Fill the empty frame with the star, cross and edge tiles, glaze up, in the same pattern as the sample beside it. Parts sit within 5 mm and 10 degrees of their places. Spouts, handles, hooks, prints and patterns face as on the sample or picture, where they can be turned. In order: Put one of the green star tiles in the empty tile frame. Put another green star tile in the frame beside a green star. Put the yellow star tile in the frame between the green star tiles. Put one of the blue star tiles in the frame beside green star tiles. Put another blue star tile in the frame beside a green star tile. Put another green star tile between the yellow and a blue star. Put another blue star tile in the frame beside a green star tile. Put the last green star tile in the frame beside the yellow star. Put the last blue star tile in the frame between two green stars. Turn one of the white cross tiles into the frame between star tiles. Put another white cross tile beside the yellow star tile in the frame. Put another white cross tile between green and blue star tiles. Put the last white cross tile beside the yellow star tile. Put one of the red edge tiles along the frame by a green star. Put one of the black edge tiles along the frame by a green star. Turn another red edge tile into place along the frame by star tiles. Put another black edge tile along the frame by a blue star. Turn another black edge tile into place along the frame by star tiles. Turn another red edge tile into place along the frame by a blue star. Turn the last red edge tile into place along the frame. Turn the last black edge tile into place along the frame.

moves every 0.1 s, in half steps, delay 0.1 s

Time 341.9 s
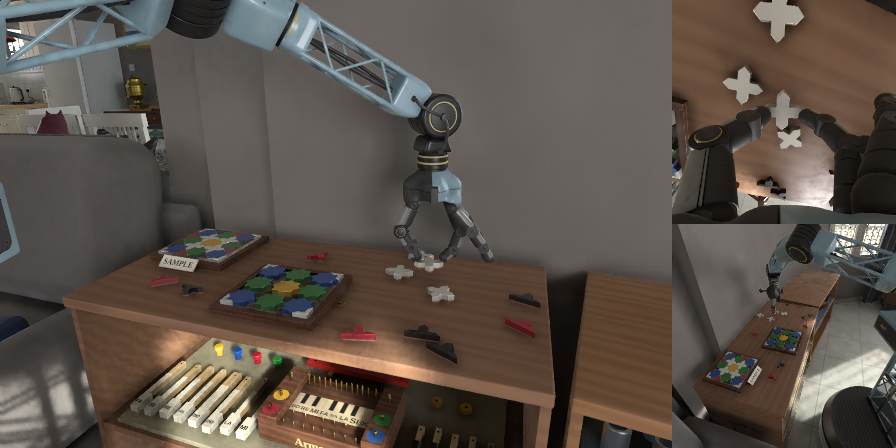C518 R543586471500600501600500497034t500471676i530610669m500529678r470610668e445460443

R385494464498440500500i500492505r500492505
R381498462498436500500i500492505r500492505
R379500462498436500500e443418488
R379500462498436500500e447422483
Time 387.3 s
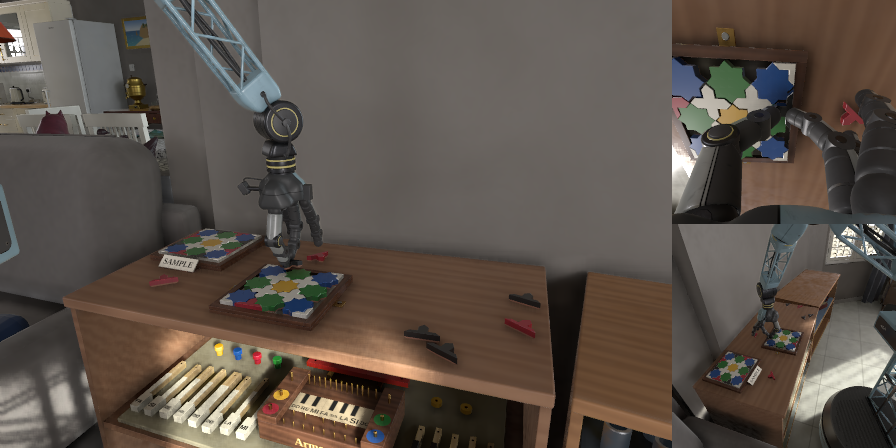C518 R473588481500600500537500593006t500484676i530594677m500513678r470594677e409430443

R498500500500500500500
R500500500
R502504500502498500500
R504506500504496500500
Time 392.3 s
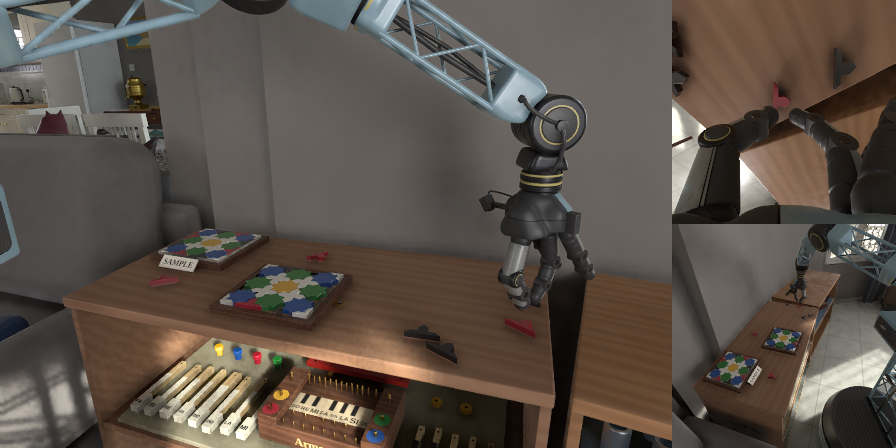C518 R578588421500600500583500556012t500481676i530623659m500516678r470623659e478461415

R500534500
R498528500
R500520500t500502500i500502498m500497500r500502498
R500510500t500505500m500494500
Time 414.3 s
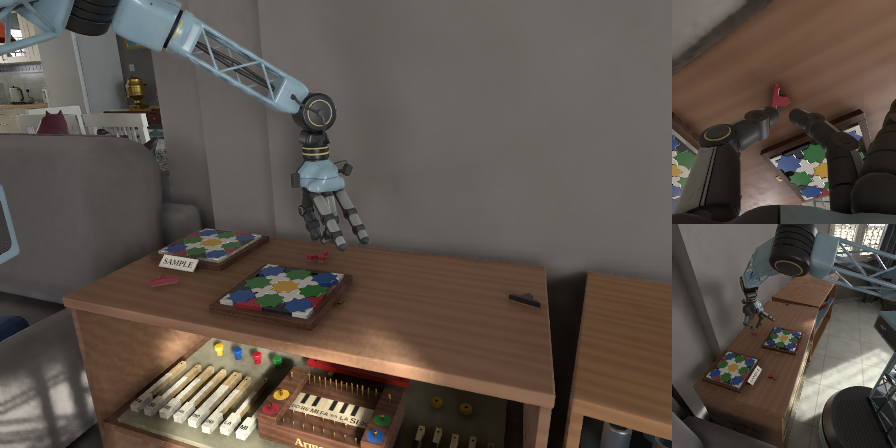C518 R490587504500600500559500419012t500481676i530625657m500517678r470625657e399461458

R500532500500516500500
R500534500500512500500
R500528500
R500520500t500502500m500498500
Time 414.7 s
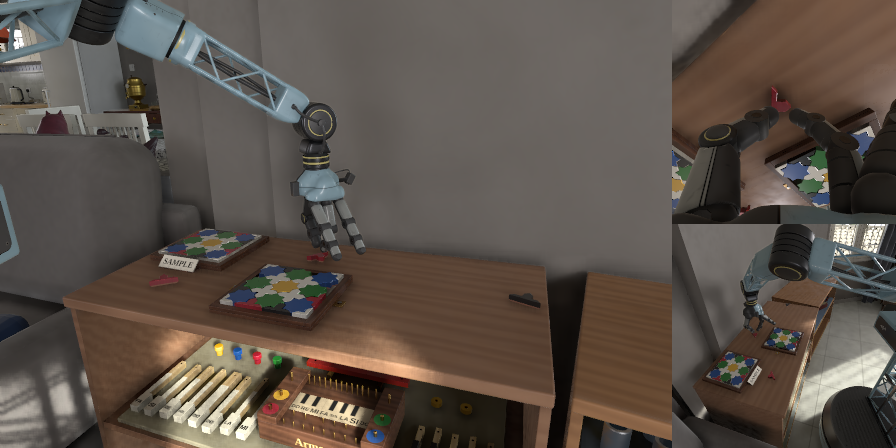C518 R490593504500600500550500414012t500481676i530625657m500517678r470625657e400466460

R500510500t500505500m500495500
R500506500m500495500
Rt500505500m500494500
R500500498t500501500m500498499
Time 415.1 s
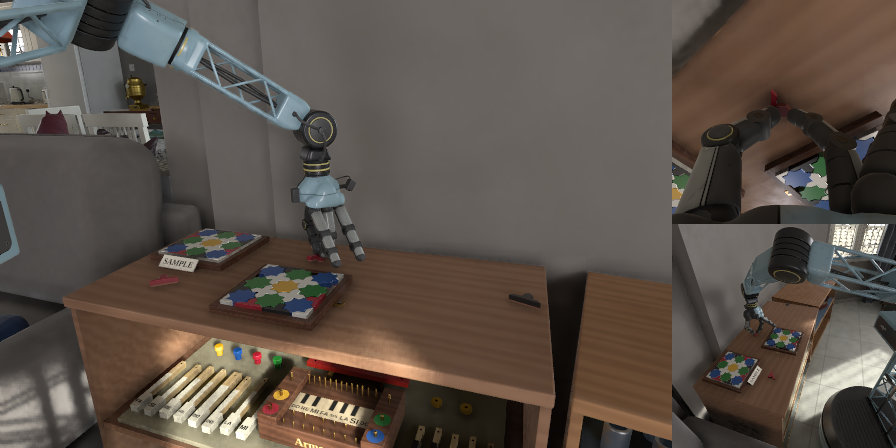C518 R490595504500600500550500414006t500484676i530625657m500514679r470625657e400467460

Rt500504498i500499501m500493497r500499501
R500498500t500507496i500495504m500488494r500495504
R500490500t500509496i500492507m500485494r500492507
R500480500i500492507r500492507
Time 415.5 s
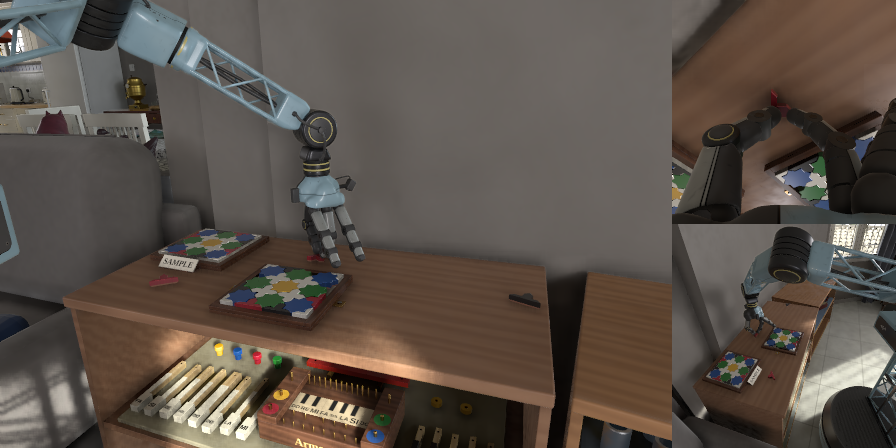C518 R490594504500600500550500414006t500484676i530621661m500513679r470621661e400466460

R500482500i500492506r500492506
Ri500492506r500492506
Ri500492505r500492505
Ri500492505r500492505
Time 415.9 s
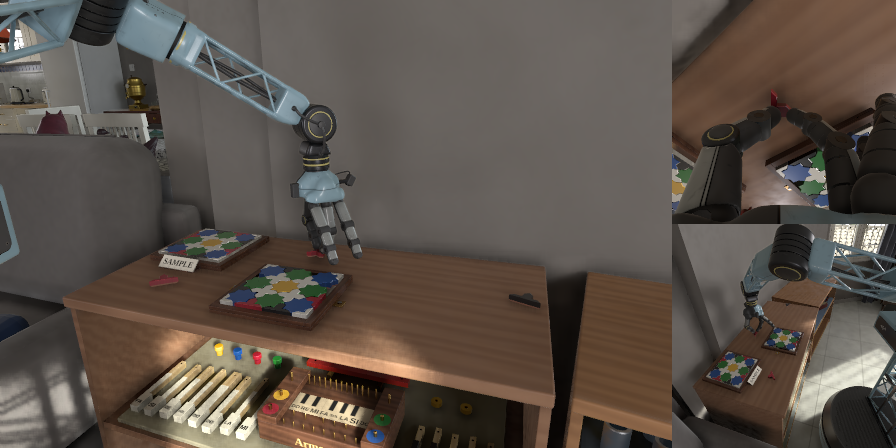C518 R490592504500600500550500414006t500484676i530611668m500513679r470611668e400464459

R498496498i500493504r500493504
R489486489500494500500i500492504r500492504
R474474476500484500500e476464494
R453468455500472500500i500493503r500493503e459442487
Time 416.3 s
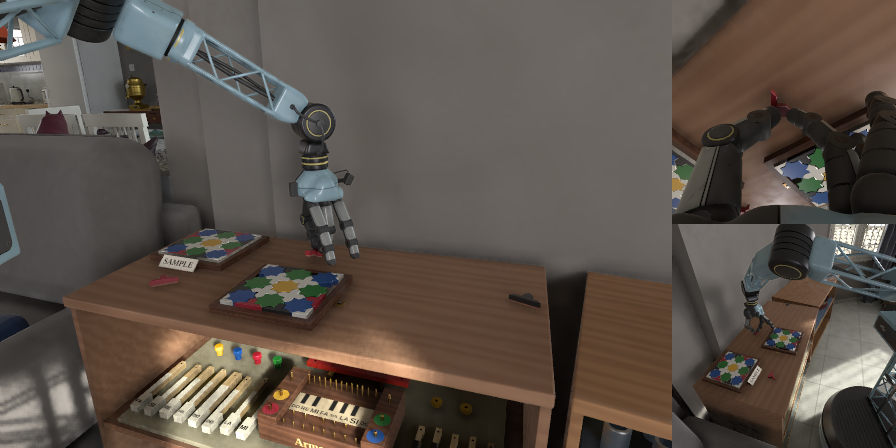C518 R487590501500600500555500416006t500484676i530602673m500513679r470602673e397461458

R436474436500460500500i500493503r500493503e451428479
R418486419500450500500e448420473
R410494412498444500500e450418469
R412502416498446500500e460428469
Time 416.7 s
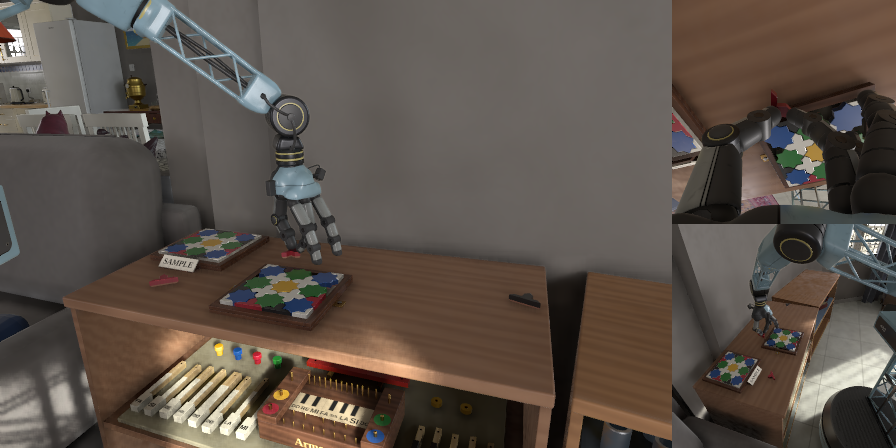C518 R472586486501600501579500439006t500484676i530595676m500513679r470595676e387444453

R421508427498454500500
R442510446498466500500
R464508464498478502500
R483506481498488502500
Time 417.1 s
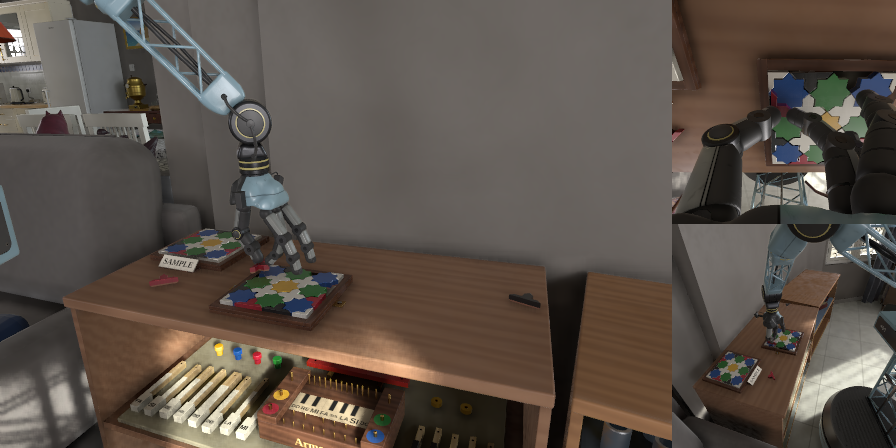C518 R459588474500600501593500462006t500484676i530595676m500513679r470595676e383434448

hold
hold
hold
R500500500498502500500
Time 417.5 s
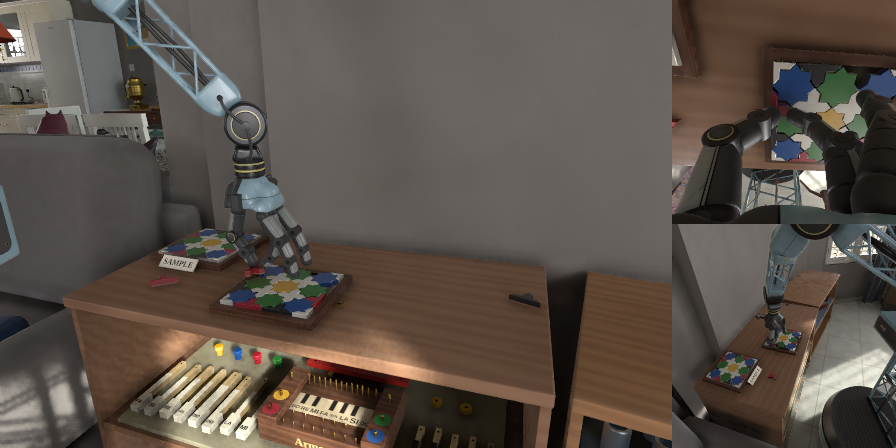C518 R458588474500600500593500464006t500484676i530595676m500513679r470595676e383434448

R498504500498502498500
R498508500
R500510500500500498500
R500510500
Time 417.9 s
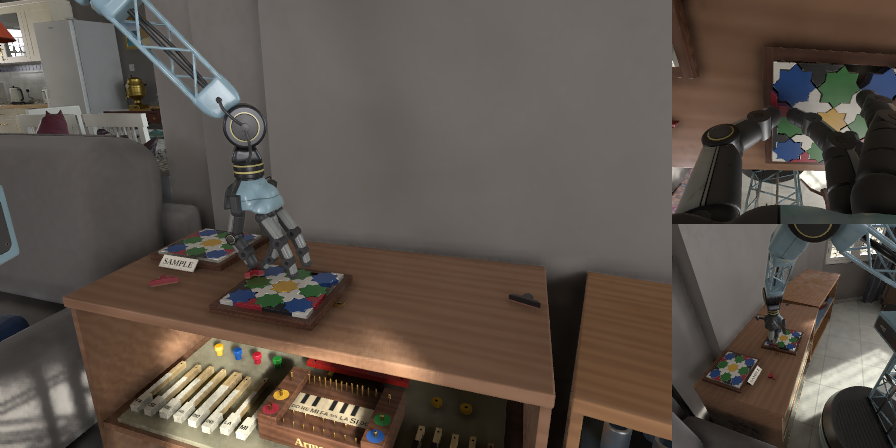C518 R458590474501600499593499463006t500484676i530595676m500513679r470595676e382435449

R498510500
R498510500
R500510500
R500510500
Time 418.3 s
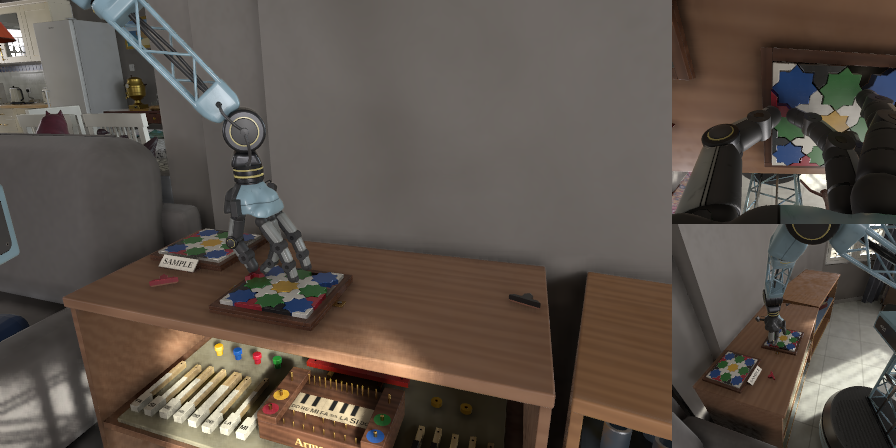C518 R458592474501600499593499463006t500484676i530595676m500513679r470595676e383437449

hold
hold
hold
Rm500486493
R500498500t500506497i500507497m500489495r500507497
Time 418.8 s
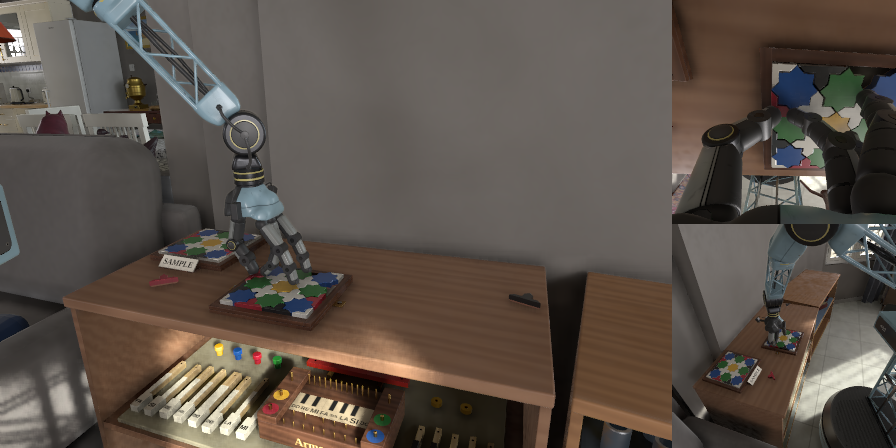C518 R458592474501600499593498463006t500484676i530595676m500513679r470595676e383437450

Rt500502499i500517491m500496498r500517491
R500498500t500499500i500525485m500501499r500525485
R500492500i500520487r500520487
R498484500t500499500i500514489r500514489
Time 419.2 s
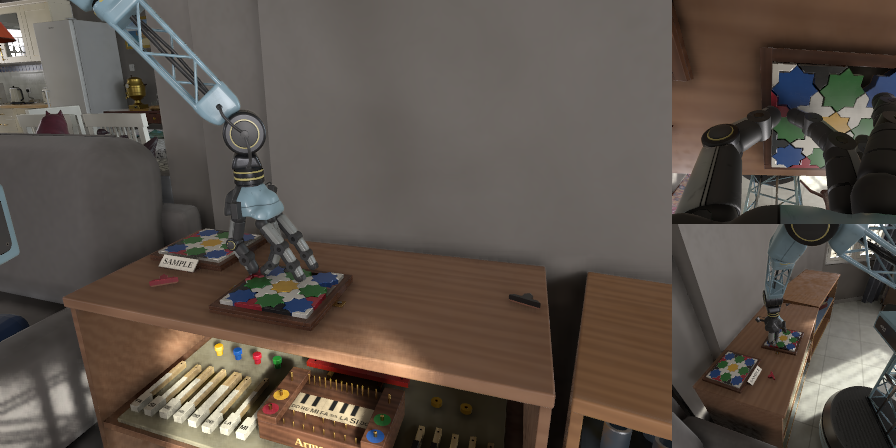C518 R458592474501600499593498463006t500484676i530618663m500514678r470618663e383437449

R486474501500506500500t500499500i500507494m500501500r500507494
R466468502500514502500t500498500m500502500e461480489
R436470508500524502500t500498500i500504496m500502500r500504496e439480486
R415476512500534502500t500498500i500502498r500502498e421484483
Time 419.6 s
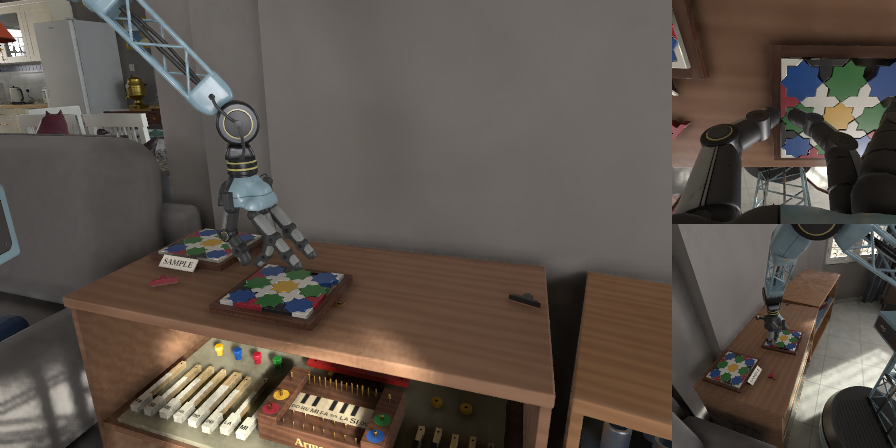C518 R451586474501600500589499455010t500482676i530624658m500515678r470624658e376433447

R393488513500544502500e404490480
R381492512500548500500i500503497r500503497e396496477
R375498514500550500500i500503497r500503497e392500473
R377502514500550500500e396506471
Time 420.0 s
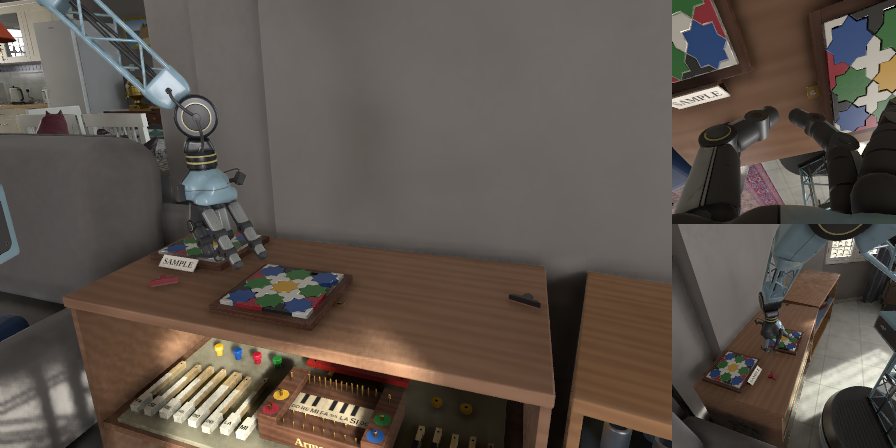C518 R428584477500600500569500428012t500481676i530623659m500516678r470623659e355431442

R387508514500546502500e406512474
R401508513500540502500
R426510509500530500500
R452508505500518500500
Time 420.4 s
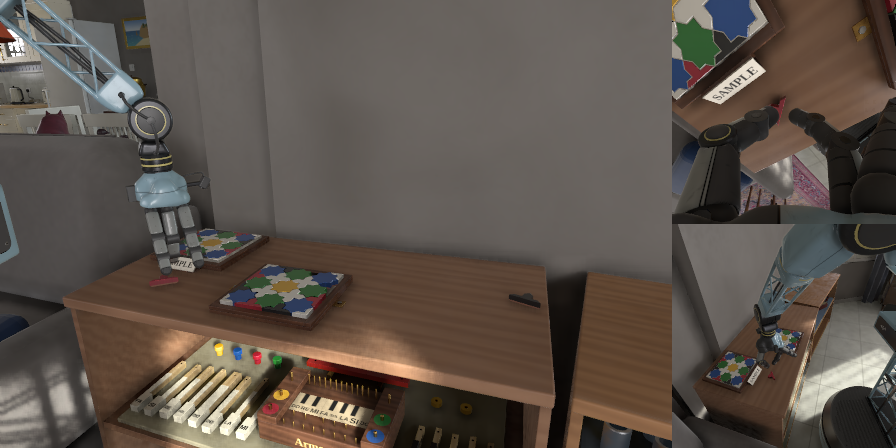C518 R407586480500600500545500411012t500481676i530622659m500516678r470622659e338434437

R476504504500508502500
hold
hold
R502500500500500500500
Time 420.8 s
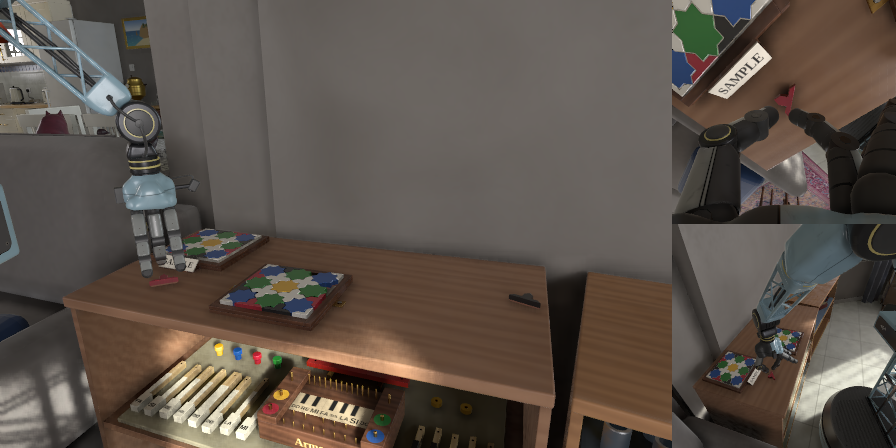C518 R404586480500600500542500409012t500481676i530622659m500516678r470622659e336434436

hold
R500502500500502500500
R500512498500506500500
R500524498500512500500
R502532498500512500500
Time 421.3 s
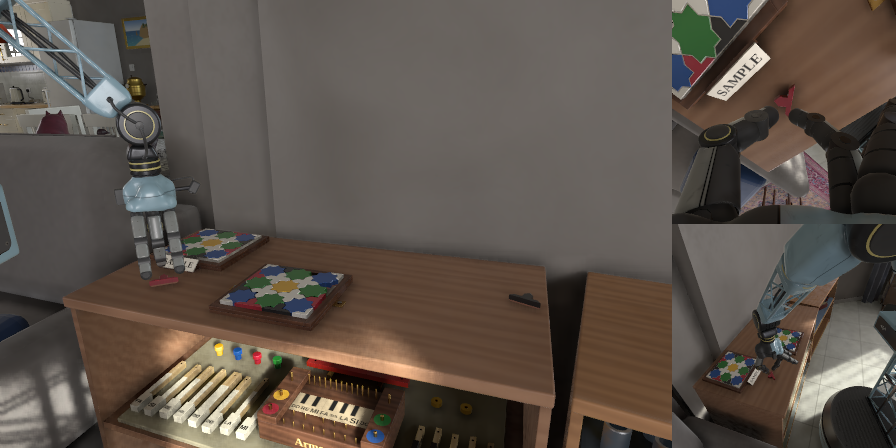C518 R404589480500600500536500407012t500481676i530622659m500516678r470622659e336436437

R502534498500510500500
R502528498e499522512
R500520500t500502500i500502498m500499500r500502498
R500512500t500505500m500496500
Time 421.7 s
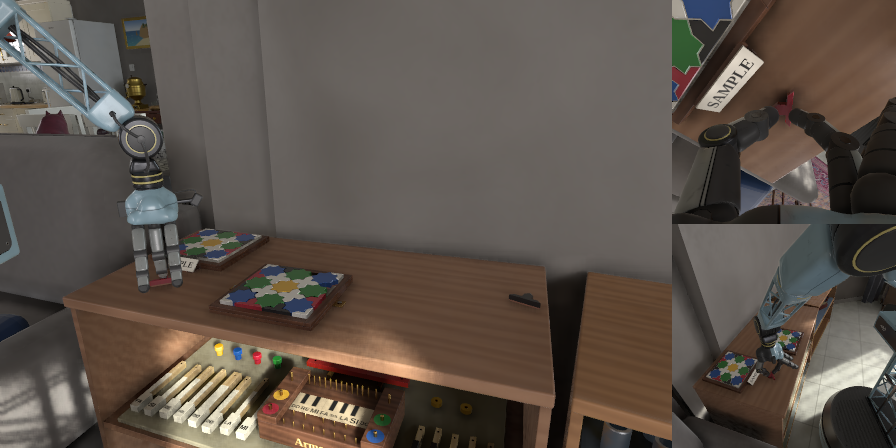C518 R404594480500600500534500406011t500481676i530622659m500516678r470622659e336440440

hold
Rt500505500i500503497m500496500r500503497
Rt500502500m500501500
Rt500503499i500503497m500495498r500503497
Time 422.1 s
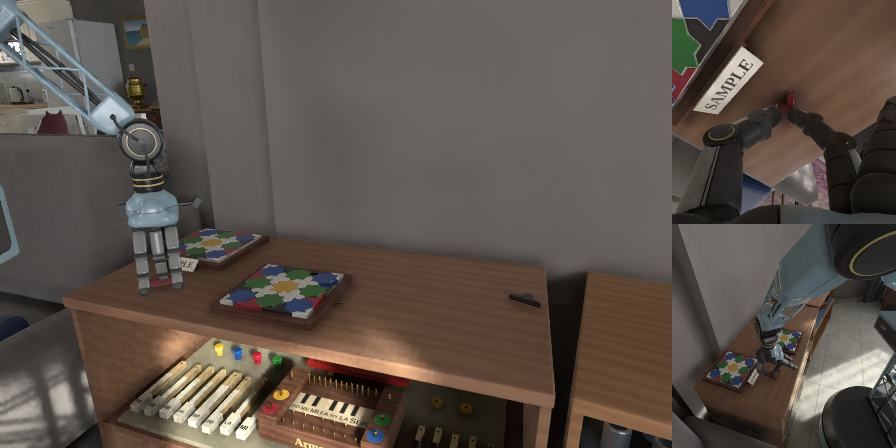C518 R404595480500600500534500406006t500485676i530621660m500515679r470621660e336440440

Rt500506497i500499500m500490496r500499500
Rt500508496i500495504m500485494r500495504
R500488500i500493505r500493505
R502474500500498500500i500494504m500486494r500494504
R512460499500490500500i500496503r500496503
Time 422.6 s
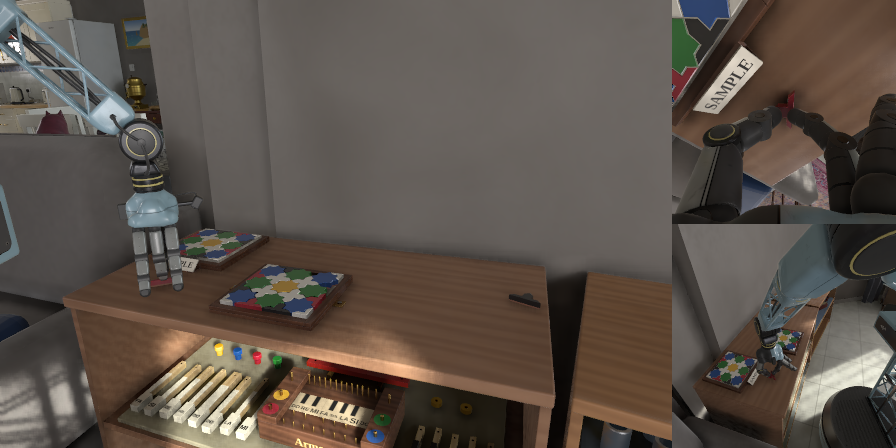C518 R404593480500600500534500406006t500485676i530609669m500514678r470609669e336439439

R530454498500476500500
R556458498500454500500e542466499
R576470497500436500500e565474512
R586486496500428500500i500499500r500499500
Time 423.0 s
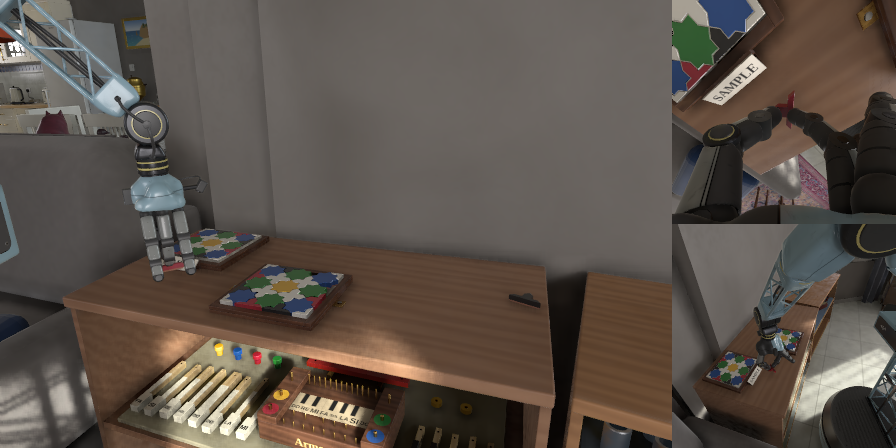C518 R412585479500600500555500416006t500485676i530609670m500514678r470609670e344432439

R590496496500426500500
R592500494500424500500
R592500496500424500500i500496502r500496502e591490516
R594498496500422498500i500494504r500494504
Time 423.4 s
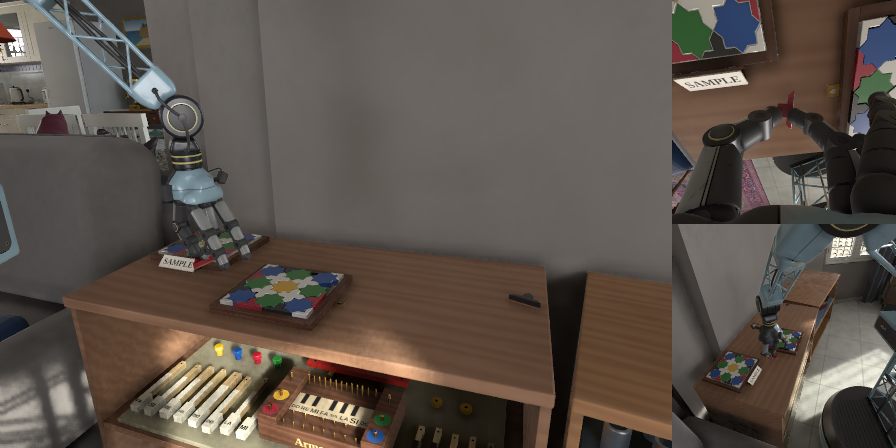C518 R431584478500600500590500457006t500485676i530607670m500514678r470607670e364429443

R594498496500420498500
R596498496500420500500i500495502r500495502
R598500496500418500500i500499500r500499500e600494501
R600500495500416500500e600496497
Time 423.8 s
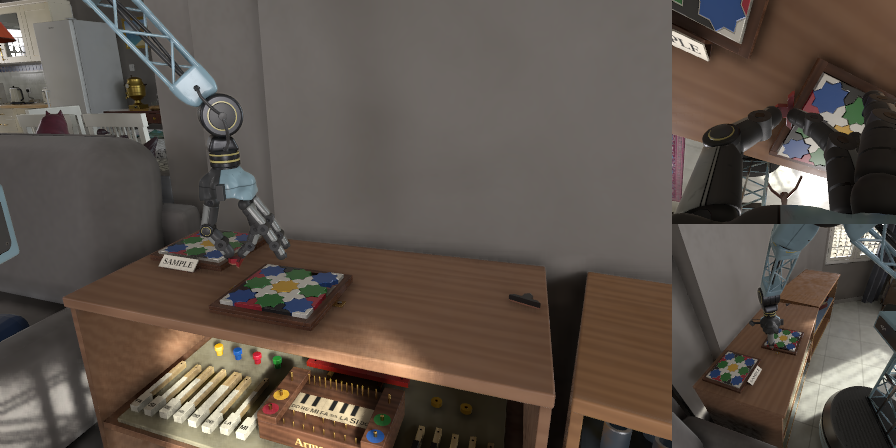C518 R451584478500600500599500513006t500485676i530600675m500514678r470600675e385427444

R600502493500414500500i500497501r500497501e604498493
R604502493500412500500e607502489
R602508493502414500500e603506487
R596512496502420500500i500496501r500496501e597512488
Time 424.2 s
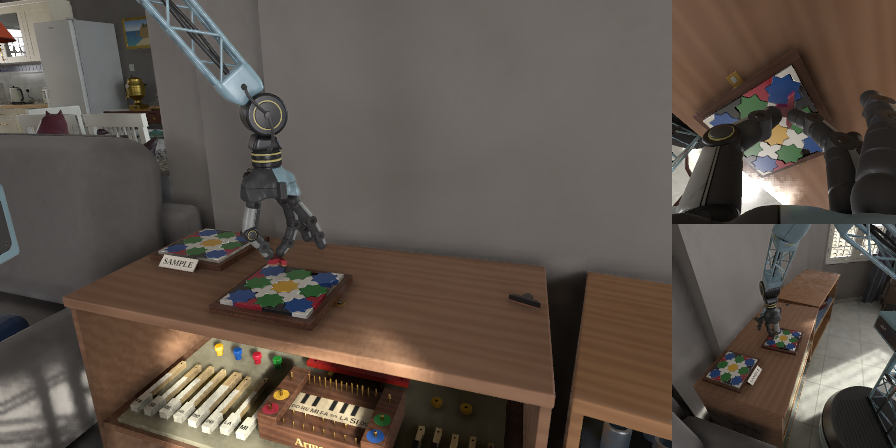C518 R472585476500600499572501569006t500485676i530598675m500514678r470598675e406428442

R578514497500436498500e581514489
R554514498500454498500e557512490
R528510498502474500500e532508494
R512504499502490500500e512502497
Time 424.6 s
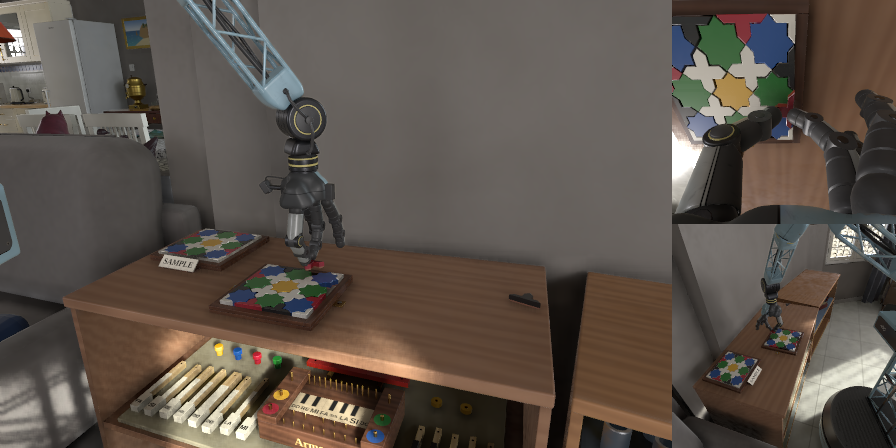C518 R486588476500600499538501593006t500485676i530594676m500514678r470594676e419431440

Re502500500
R498500500500500498500
hold
hold
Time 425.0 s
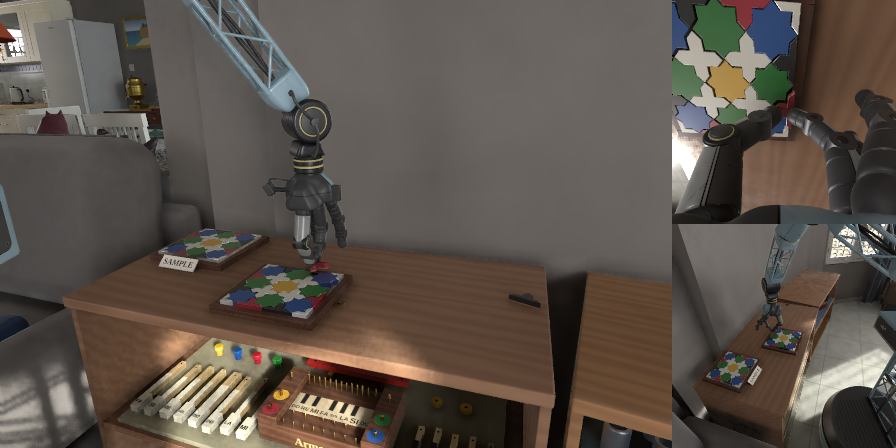C518 R487588476500600500536500593006t500485676i530594676m500514678r470594676e419431440

R500502498
R500506496502500500500
R500510496504500500500
R500510498
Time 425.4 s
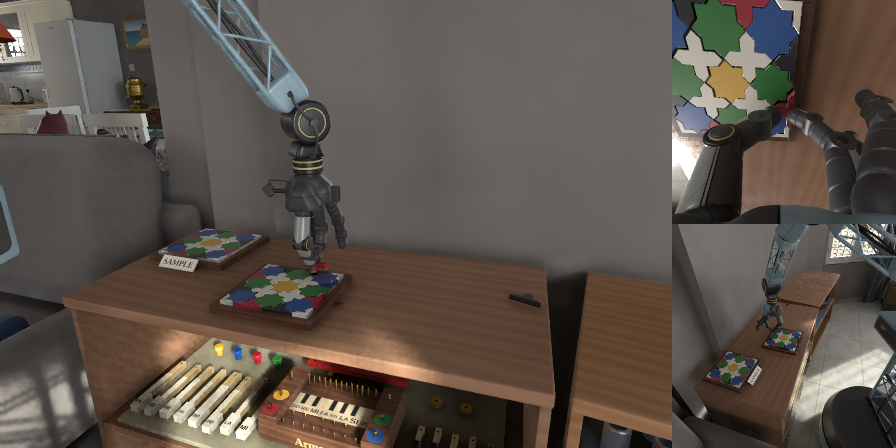C518 R487589475500600501536499593006t500485676i530594676m500514678r470594676e421431440

R502510500
R500510500
R500510500
R500510500
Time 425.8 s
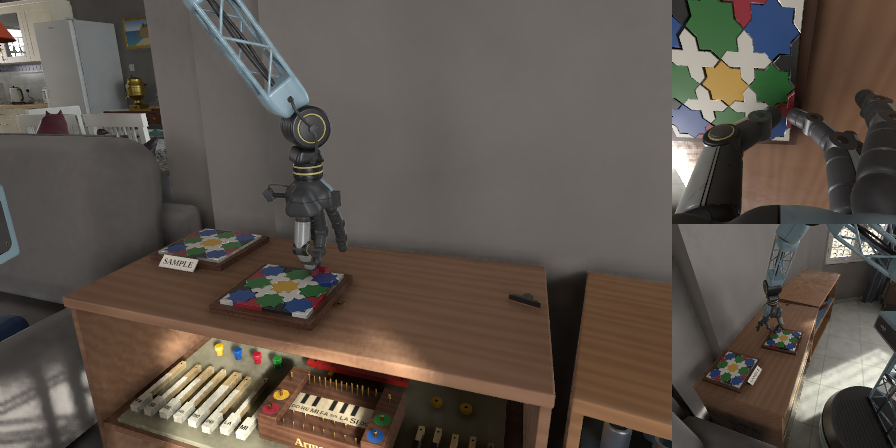C518 R487591475500600502536498593006t500485676i530594676m500514678r470594676e422432440

R500508500
hold
hold
hold
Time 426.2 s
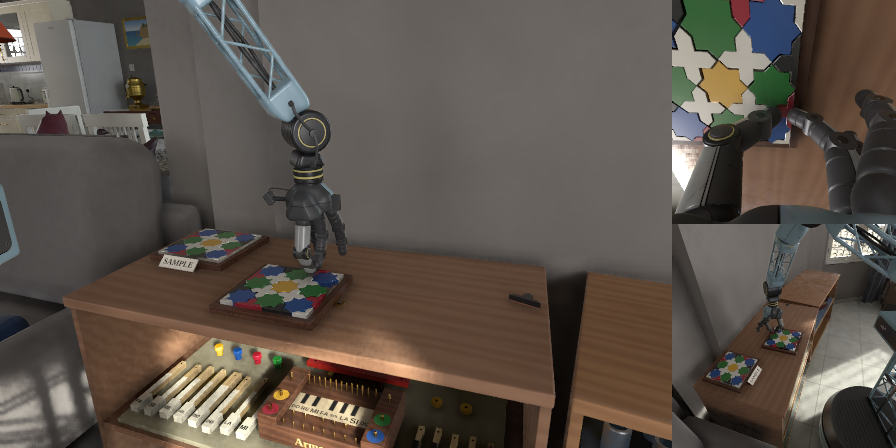C518 R487593475500600502536498593006t500485676i530594676m500514678r470594676e422433441

R500498500i500501500r500501500
Rt500506498i500508497m500490496r500508497
Rt500501499i500519490m500496498r500519490
R500498500t500497500i500523486m500501500r500523486
R500492500i500520487r500520487
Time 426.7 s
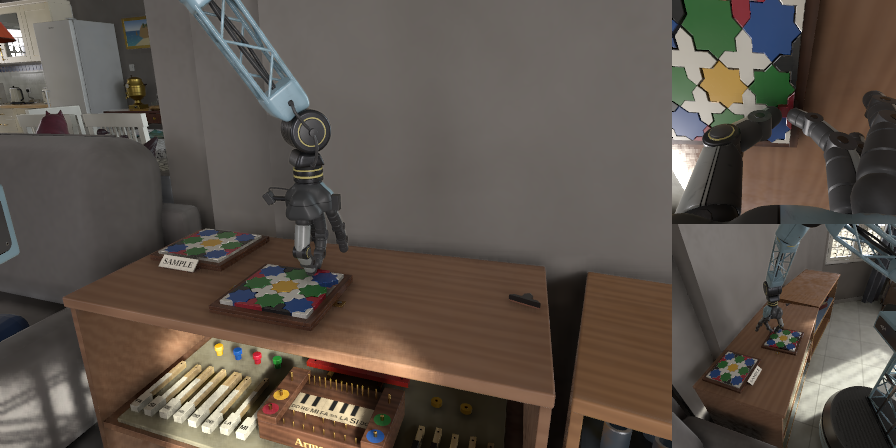C518 R487592475500600502536498593006t500484676i530610668m500514678r470610668e422432440

R502484500t500497500i500514489m500502500r500514489
R514474495498502500500i500508493r500508493
R531468490
R559470484498506500500i500503497m500501500r500503497
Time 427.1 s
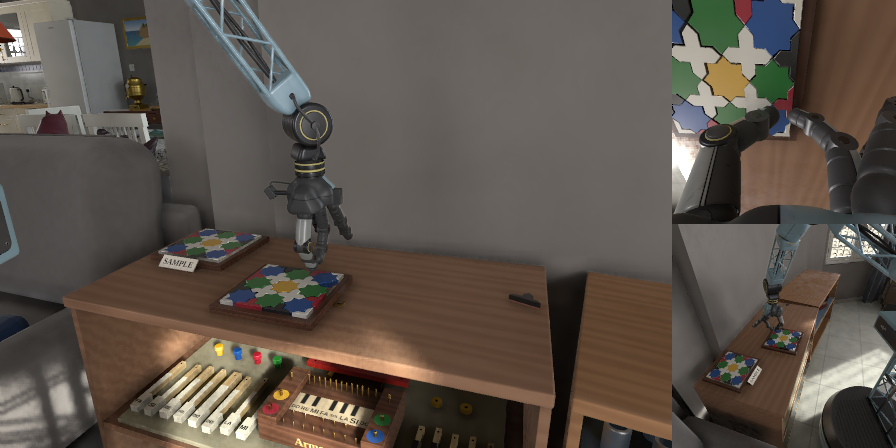C518 R490588474501600501536499593011t500482676i530620661m500516678r470620661e422430439

R585478476498508500500i500503497r500503497
R604486473498510502500i500503497r500503497
R616492468498510502500i500503497r500503497e565532490
R622496464500510500500i500503497r500503497e569538489
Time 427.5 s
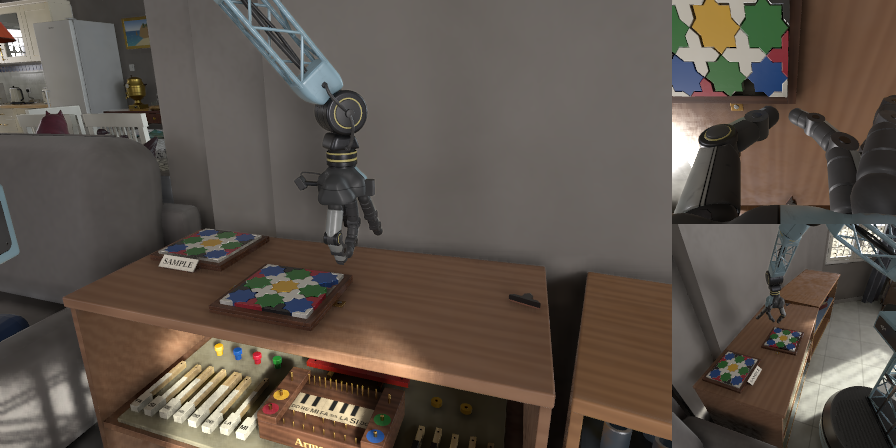C518 R510584469499600499543501590011t500481676i530618663m500516678r470618663e433434437

R622498466502510498500i500503497r500506494e571538485
R622500466502510498500i500503497e573540481
R622500466500512500500
R620500466500512500500i500505496
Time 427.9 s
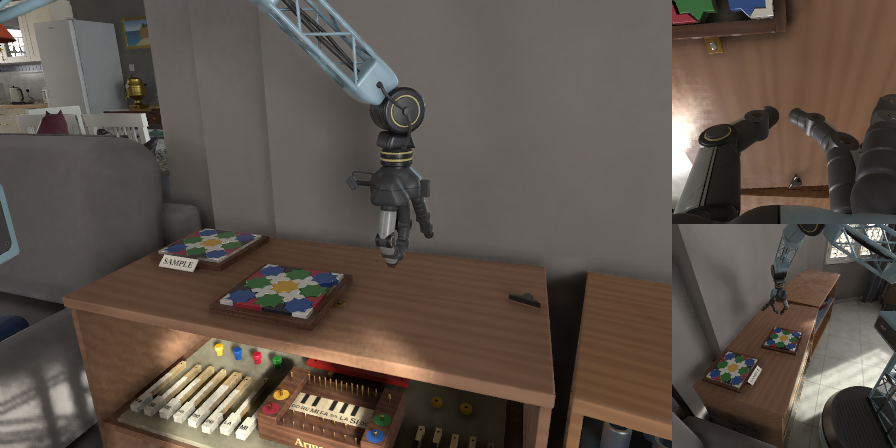C518 R535584461499600500549501587011t500481676i530616665m500516678r470619662e448443433

R620500466500510498500
R620500466502510498500
R620500466502510498500i500505496e574562467
R622502466502512498500i500505496e576572463
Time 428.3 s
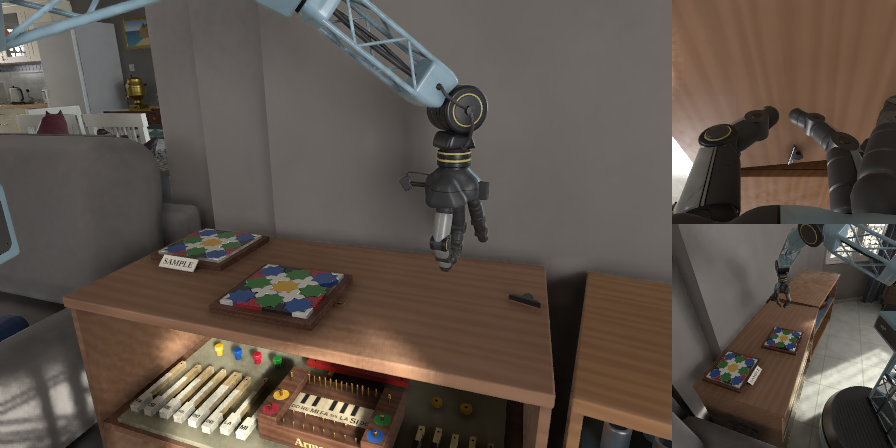C518 R563584453500600499557501582011t500481676i530621660m500516678r470619662e464455427

R618504468502512498500e577580459
R610508469502510500500
R596510472500508500500
R571510479500506498500
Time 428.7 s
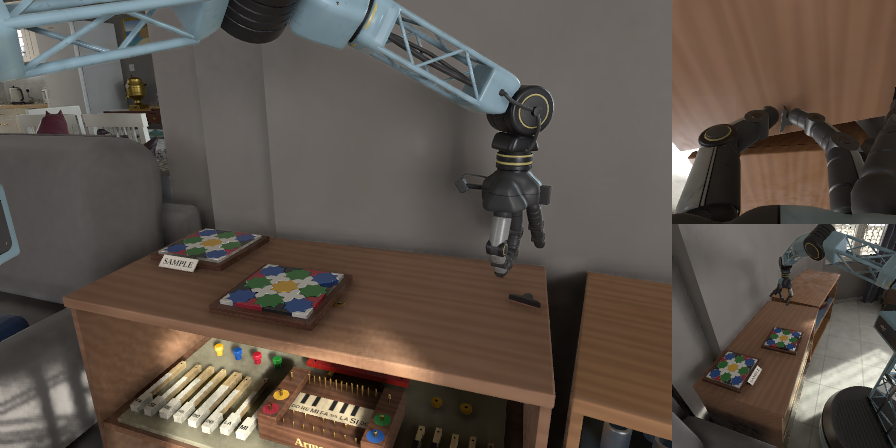C518 R585586447499600499562502578012t500481676i530625657m500516678r470619662e480473417

R545508489502504498500
R522502497
hold
R500500500
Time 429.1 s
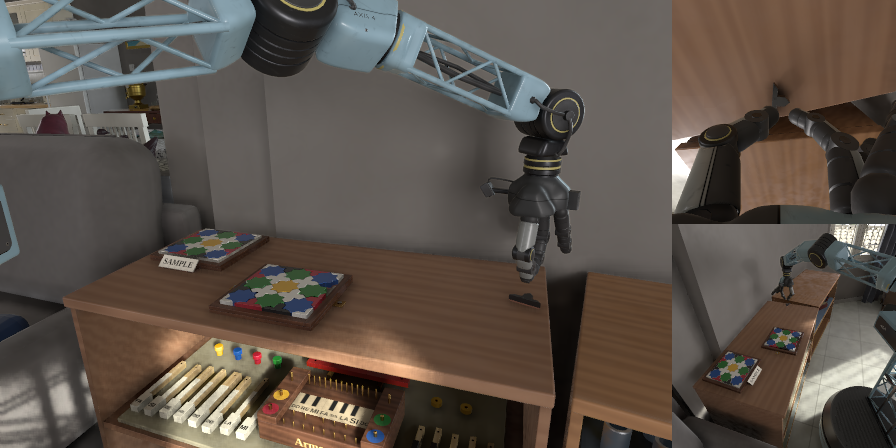C518 R589586446499600500563501577012t500481676i530625657m500516678r470619662e485480412

hold
hold
hold
R500512500500506500500
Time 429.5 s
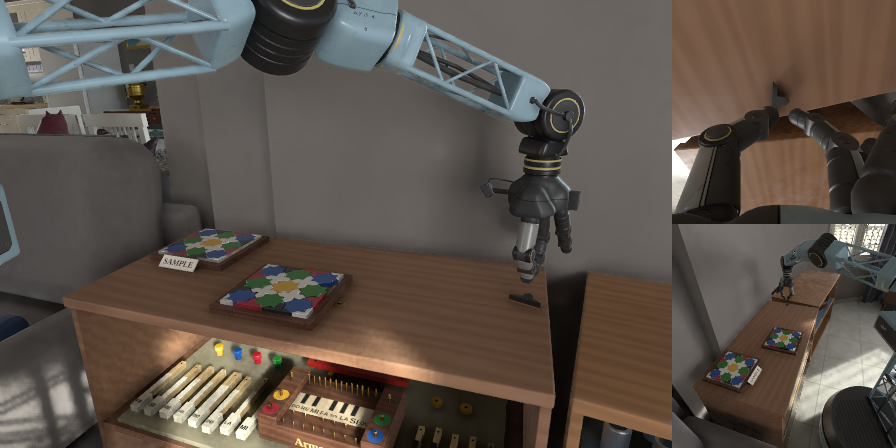C518 R589587446500600500563500577012t500481676i530625657m500516678r470619662e485479412

R500524498500510500500
R500534496500510500500
R500532498
R500528498
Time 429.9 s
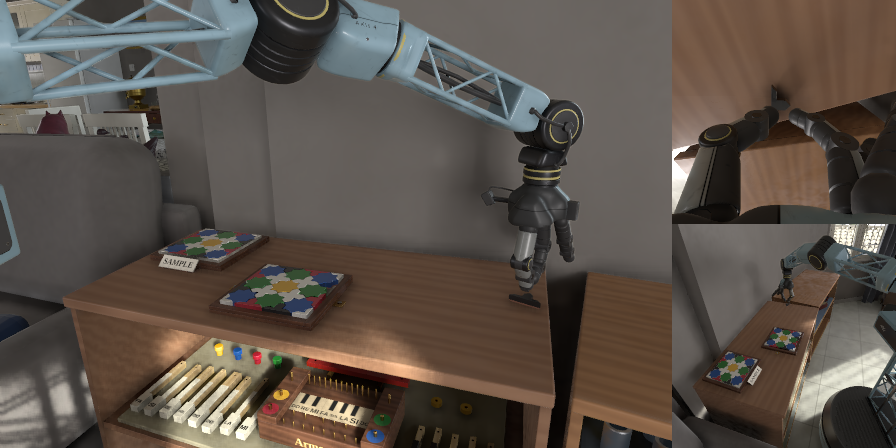C518 R589592445500600500568500574012t500481676i530625657m500516678r470619662e486483412

R500520500500502500500t500502500m500498500
R500510500t500505500m500495500
hold
Rt500505500m500495500
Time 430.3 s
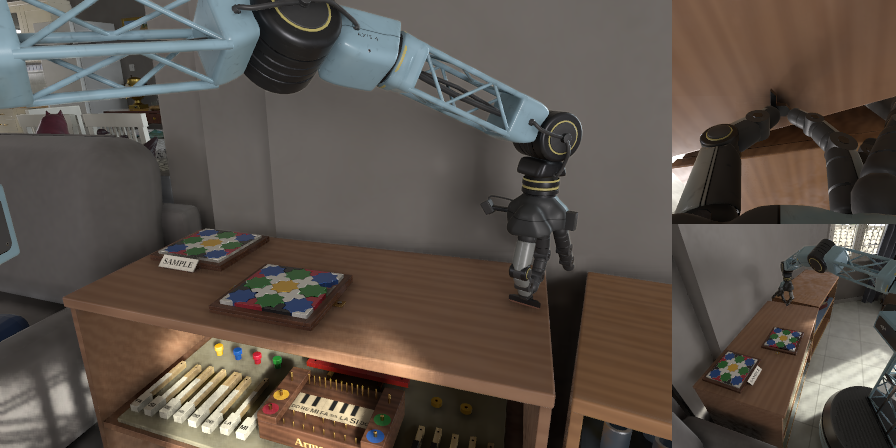C518 R589595445500600500568500573006t500484676i530625657m500514678r470619662e486485412

Rt500502499m500497499
Rt500504498i500497503m500492497r500504496
R500502500t500507496i500493506m500487494r500499500
R500500500t500509496i500493506m500486493r500496503
R500490500i500492506r500495504
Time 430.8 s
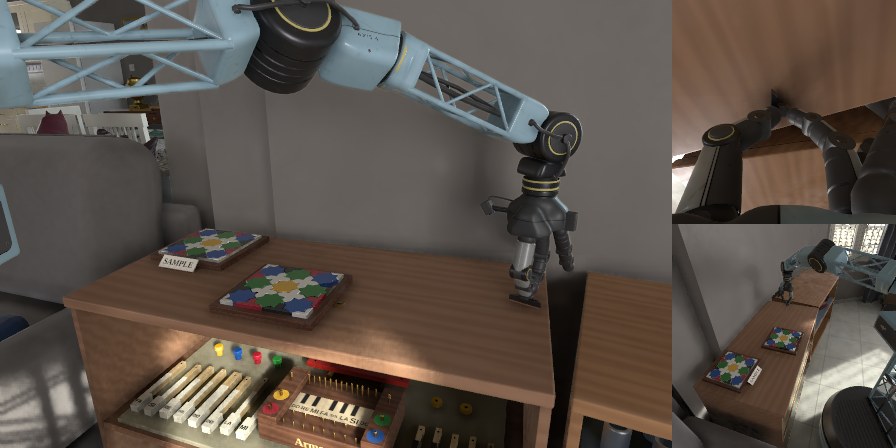C518 R589595445500600500568500573006t500484676i530621660m500513679r470616665e486485412

R496476500500498500500i500492506r500496503
R484462503500490498500i500492506m500486494r500498502
R466458506500480498500i500492505r500498502
R439464510500466500500i500492505e452416537
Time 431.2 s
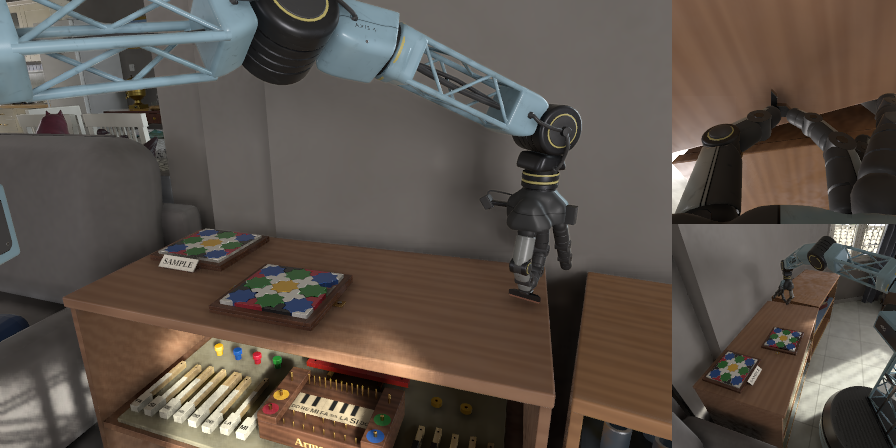C518 R587590446500600500565500576006t500484676i530612667m500513678r470610669e483476415

R413474512498452500500i500492505r500498501
R391486515498438500500i500492505r500497502
R377494518498430500500i500493504r500496503
R371498519498426502500
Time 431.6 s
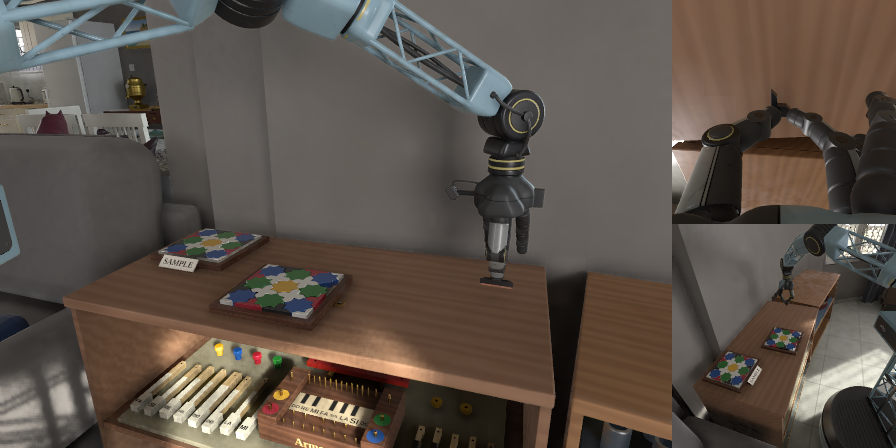C518 R568586448501600500533499595006t500484676i530602673m500513678r470607671e470455422

R367498521498424502500r500499500e437414514
R369498519498424500500i500498501r500502498e441422510
R369500521498424500500e444428504
R371500519498426502500e450434497
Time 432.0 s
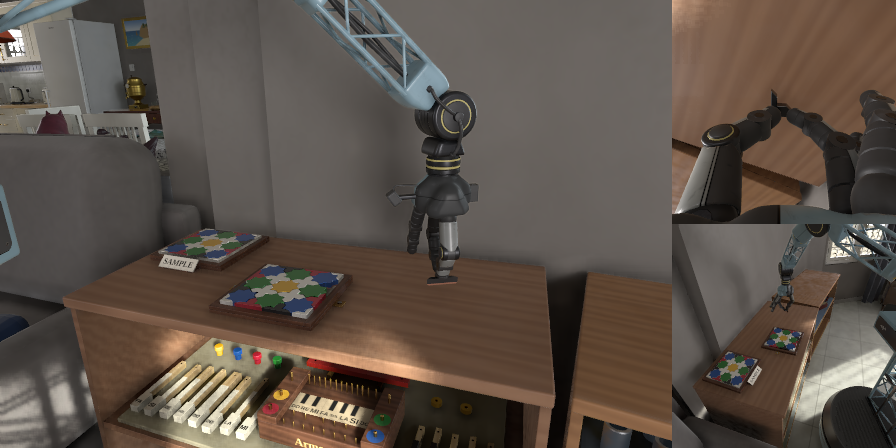C518 R541586452501600500479500598006t500484676i530599675m500513678r470602674e457438424

R371500519498426502500
R369500519498426502500
R371502519498426500500
R381506518500432500500
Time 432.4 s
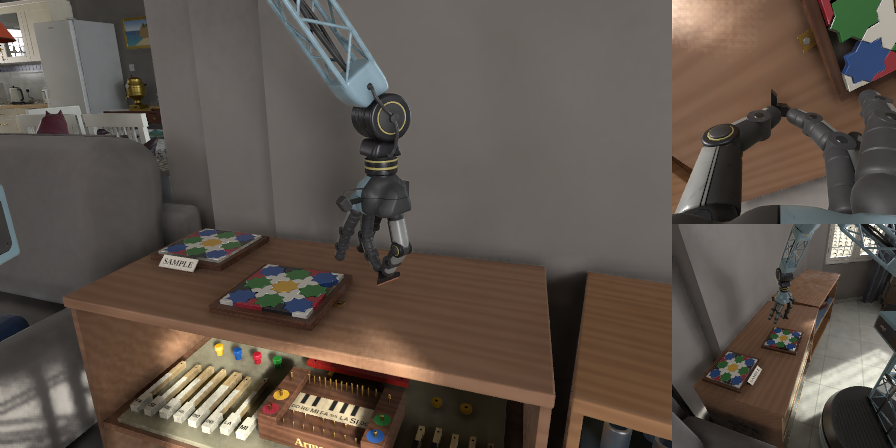C518 R514586457500600500431500573006t500484676i530598675m500513678r470602674e448426422

R395508517500440502500
R421510511500454502500e478484501
R448508507500470502500e484492505
R472506504498486502500e494498502
